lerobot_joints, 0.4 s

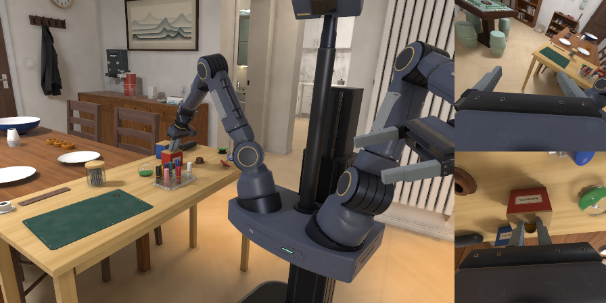R joints 53 11 -49 99 33 34 -39, 39 -697 100, 6 -40 -91, 99 16 0, 24. L joints 39 -18 -6 110 55 89 84, 330 283 360, 59 -75 -31, -74 -65 18, 110. Torso joints 400. Base. Camera 826 418 495, -69 -66 -29, -70 72 4
{"right_j1.pos": 53.4, "right_j2.pos": 10.9, "right_j3.pos": -49.0, "right_j4.pos": 98.9, "right_j5.pos": 32.6, "right_j6.pos": 34.3, "right_j7.pos": -39.1, "right_grip.pos": 22, "left_j1.pos": 38.6, "left_j2.pos": -18.2, "left_j3.pos": -6.4, "left_j4.pos": 110.3, "left_j5.pos": 55.1, "left_j6.pos": 89.1, "left_j7.pos": 84.4, "left_grip.pos": 100, "t1.pos": 399.7, "forward.pos": 0.0, "left.pos": 0.0, "turn_left.pos": 0.0}

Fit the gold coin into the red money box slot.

{"right_j1.pos": 53.7, "right_j2.pos": 11.2, "right_j3.pos": -48.9, "right_j4.pos": 98.4, "right_j5.pos": 32.8, "right_j6.pos": 35.0, "right_j7.pos": -39.1, "right_grip.pos": 37, "left_j1.pos": 38.6, "left_j2.pos": -18.2, "left_j3.pos": -6.4, "left_j4.pos": 110.3, "left_j5.pos": 55.1, "left_j6.pos": 89.1, "left_j7.pos": 84.4, "left_grip.pos": 100, "t1.pos": 399.7, "forward.pos": 0.0, "left.pos": 0.0, "turn_left.pos": 0.0}
